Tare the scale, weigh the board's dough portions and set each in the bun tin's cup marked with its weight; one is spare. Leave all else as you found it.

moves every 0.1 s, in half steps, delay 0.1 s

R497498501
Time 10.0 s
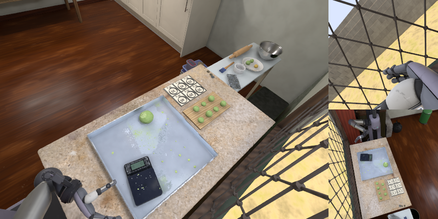C554 R477641268597502526524529407081t513490603i518589604m503590605r489590602e417627208

R491498507497496501500
R478500518490488503500
R463500531485478507500
R448500542478470509500
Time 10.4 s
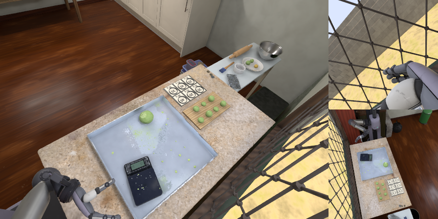C554 R476642270596503529527526407081t513490603i518589604m503590605r489590602e417627208

R439500550474464512500
R433502554472462513500
R431502553470460512500e493498491
R429502552470460512500e499506491
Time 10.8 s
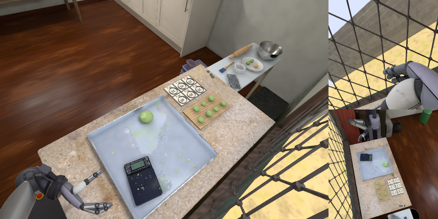C554 R466642278588515545543516411081t513490603i518589604m503590605r489590602e415625207

R428502550472460513500e505514491
R429502548472460513500e507514494
R427502547472458513500e502506494
R425502547470458512500e504506500
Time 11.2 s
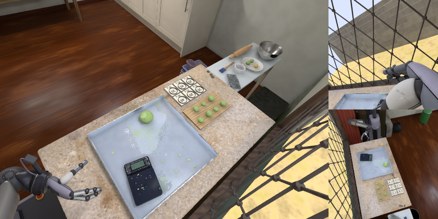C554 R454643286574529560561506421081t513490603i518589604m503590605r489590602e415626206

R422502543470458512500e501502503
R422502543472460513500e499494504
R420502543472460513500e499492508
R418502542472460513500e501492513
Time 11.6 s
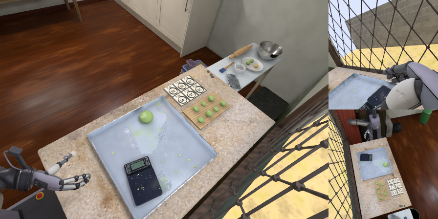C554 R442644293557545569577499437081t513490603i518589604m503590605r489590602e416626206

R417502539470458512500e501490515
R418502537472460513500
R416502537472460513500e497482518
R414502536472460513500e503486527
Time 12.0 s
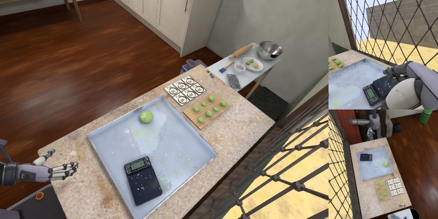C554 R428645300537559571590497456081t513490603i518589604m503590605r489590602e416624209

R412502535472458513500
R413502533472458513500
R421500528474464512500
R434500522479470509500
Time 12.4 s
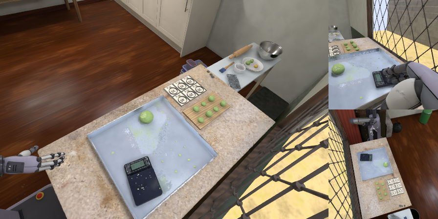C554 R413646305517572567597498478081t513490603i518589604m503590605r489590602e415621213

R453500517485480505500
hold
hold
hold
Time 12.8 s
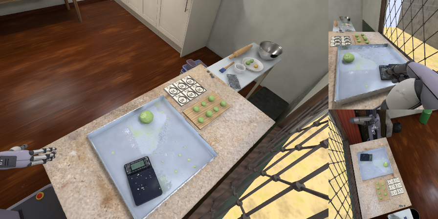C554 R406647307508578562599500488081t513490603i518589604m503590605r489590602e414618217

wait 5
R499500504
hold
hold
hold
R497498501
B500502498
B499509492
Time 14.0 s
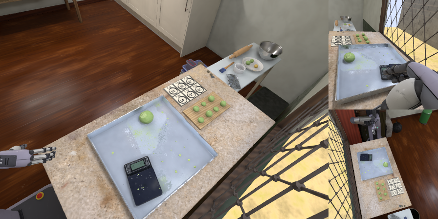C554 R406647307507578562599500489081t513490603i518589604m503590605r489590602e414618217

B498518484
B497527475
B497535468
B496542461
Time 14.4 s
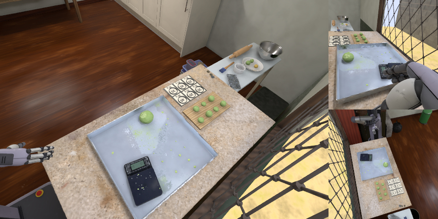C554 R403646309510578562599500484081t513490603i518589604m503590605r489590602e407617218

B496549455
B496555449
R499498504500500500500 B496561444
B495565441
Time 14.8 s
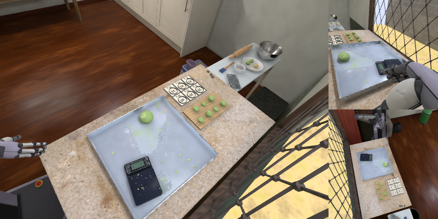C554 R396647314518578560596500471081t513490603i518589604m503590605r489590602e387617224

B495567438
B496569436
R502502501 B496570436
B496569437
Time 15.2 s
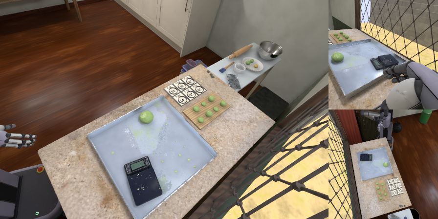C554 R385646323529578556589500454081t513490603i518589604m503590605r489590602e361618235

B496567438
B496564441
B495560444
B496555449
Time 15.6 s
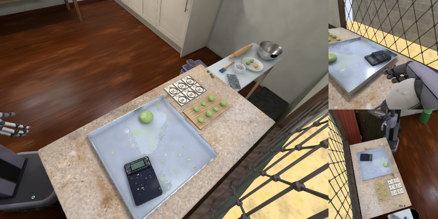C554 R378646334539578549579500438081t513490603i518589604m503590605r489590602e337618252

B496549455
B496542461
B497535468
B498527475
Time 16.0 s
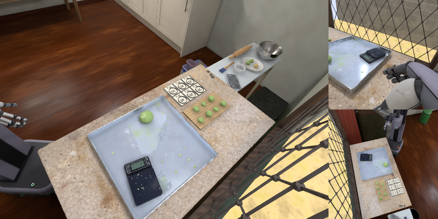C554 R373647343545578543569500428081t513490603i518589604m503590605r489590602e322618267

B498518483
B499509492
B500503498
B503504499
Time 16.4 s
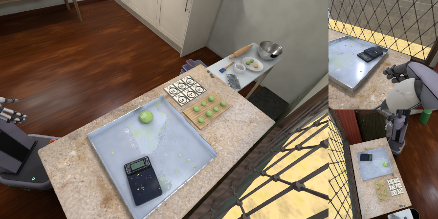C554 R372646347548578540565500424081t513490603i518589604m503590605r489590602e317618274

B506508497
B509514495
B511518494
B514523492
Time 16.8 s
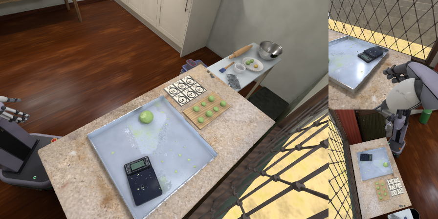C554 R374647348548578540564500423081t513490603i518589604m503590605r489590602e318618277

B516527491
B519531489
B522534488
B524538487
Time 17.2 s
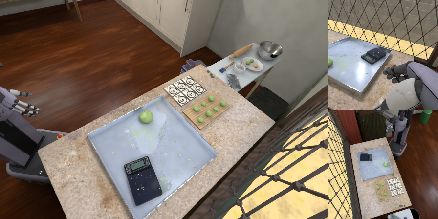C554 R382646356549578539562500422081t513490603i518589604m503590605r489590602e324618287

B526542486
B529546484
B531548483
B532551482
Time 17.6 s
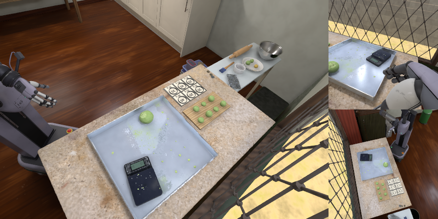C554 R394646369551578537559500419081t513490603i518589604m503590605r489590602e334618302

B533553481
B535556480
B537558480
B538559480
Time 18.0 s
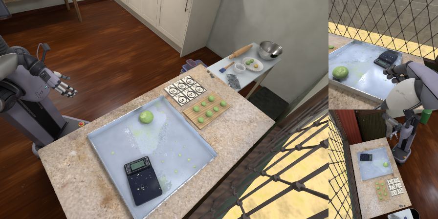C554 R411646384553578534554500416081t513490603i518589604m503590605r489590602e347618320

B539560479
B539561478
B540562478
B540563478
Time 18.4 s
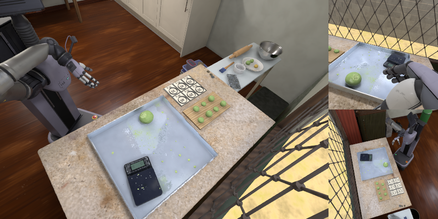C554 R432647400555578530549500413081t513490603i518589604m503590605r489590602e363618341

B540563478
B539562478
B539561479
B539560479
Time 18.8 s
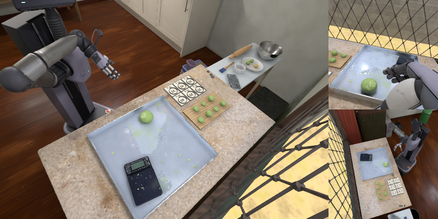C554 R455647416557578526543500410081t513490603i518589604m503590605r489590602e382618361

B538559479
B537558480
B535556480
B534554481
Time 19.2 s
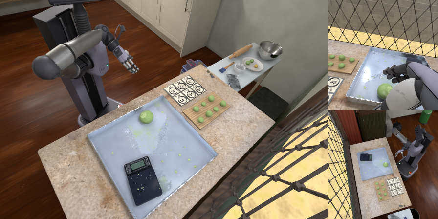C554 R477647429558578523537500407081t513490603i518589604m503590605r489590602e401618378

B532551482
B531548483
B529545484
B526542485
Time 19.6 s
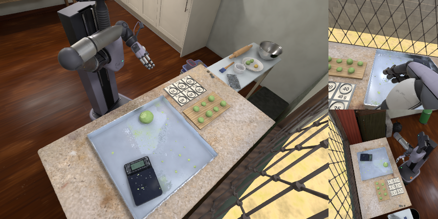C554 R496647439559578520531500405081t513490603i518589604m503590605r489590602e418618393

B524539487
B522535488
B520531489
B517527491
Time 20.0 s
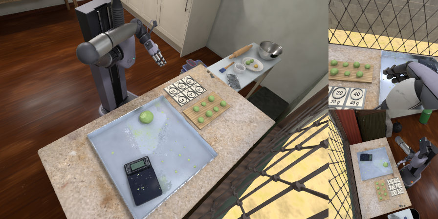C554 R512647446560578517528500404081t513490603i518589604m503590605r489590602e431618403

B514523492
B511519493
B509514495
B506509497
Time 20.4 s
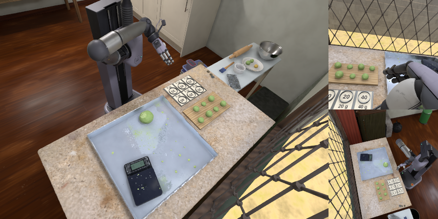C554 R521647450561578515525500403081t513490603i518589604m503590605r489590602e439618409

B503505498
hold
hold
hold
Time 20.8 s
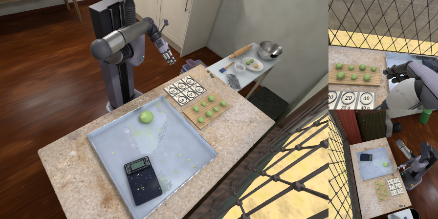C554 R524647450561578515524500403081t513490603i518589604m503590605r489590602e442618411

hold
hold
Rt504502501i500502499
Rt528520501i501511495m500507499r500503499
Rt548546491i503519490m500517496r499510496
